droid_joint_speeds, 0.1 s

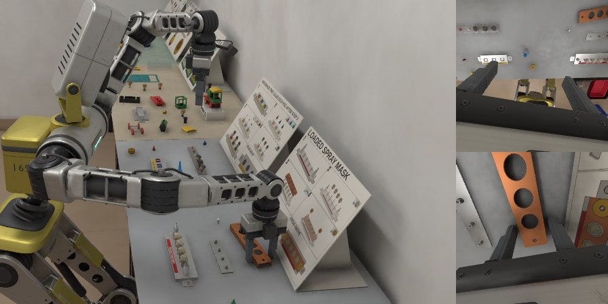R joints 99 24 -107 61 -76 82 -78, 574 -181 17, 0 0 -100, 92 39 0, 54. L joints 155 24 -122 82 -35 102 -134, 380 136 338, 0 0 -100, 0 -100 0, 110. Torso joints 272. Base. Camera 451 -1409 864, 1 91 -41, 100 2 7

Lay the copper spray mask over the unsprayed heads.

[0.01, -0.02, 0.00, 0.11, -0.01, -0.01, 0.13, 0.51, 0.00, 0.00, 0.00, 0.00, 0.00, 0.00, 0.00, 0.00, 0.000, 0.000, 0.000, 0.00]
